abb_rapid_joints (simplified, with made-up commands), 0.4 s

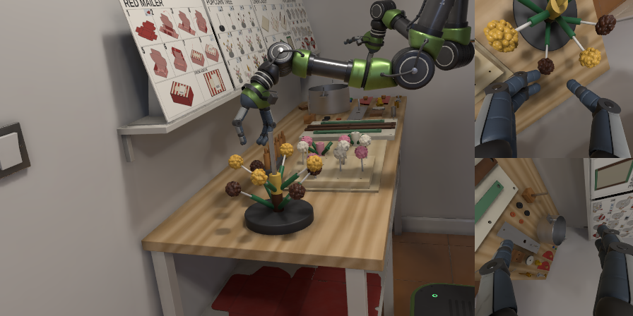R joints 37 -3 129 0 -107 0, 457 -506 308, 68 -52 -52, 41 -31 86, 126, tips 0 -75 146, 12 74 147, -12 74 147. L joints 7 16 90 -40 -67 -135, 624 385 197, 12 23 -97, 61 75 25, 41, tips 0 29 145, 12 -29 146, -12 -28 147. Torso joints 799. Base. Camera 191 1496 507, 38 -88 -29, -92 -36 -12
T_ROB_R: MoveAbsJ [37.2,-3.2,129.3,0.1,-107.0,0.3], v10, fine, tool0;
T_ROB_R: g_MoveTo 126.1;
T_ROB_R: Set_thumb [0.0,-74.9,145.6];
T_ROB_R: Set_index [11.5,73.7,146.7];
T_ROB_R: Set_middle [-11.5,73.7,146.7];
T_ROB_L: MoveAbsJ [7.4,15.6,90.1,-39.6,-67.4,-134.5], v10, fine, tool0;
T_ROB_L: g_MoveTo 40.6;
T_ROB_L: Set_thumb [0.0,29.1,145.4];
T_ROB_L: Set_index [11.5,-28.7,146.2];
T_ROB_L: Set_middle [-11.5,-28.3,146.5];
Set_torso [798.5];
Set_base [0.0,0.0,0.0];

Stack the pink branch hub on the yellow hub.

T_ROB_R: MoveAbsJ [37.2,-3.2,129.1,0.1,-106.9,0.3], v10, fine, tool0;
T_ROB_R: Set_index [11.5,73.6,146.8];
T_ROB_R: Set_middle [-11.5,73.6,146.8];
T_ROB_L: MoveAbsJ [-1.3,4.0,103.4,-29.4,-61.6,-134.4], v300, fine, tool0;
T_ROB_L: g_MoveTo 39.4;
T_ROB_L: Set_thumb [0.0,28.8,145.6];
T_ROB_L: Set_index [11.5,-27.6,146.4];
T_ROB_L: Set_middle [-11.5,-27.9,146.7];
Set_base [-0.1,0.1,0.0];
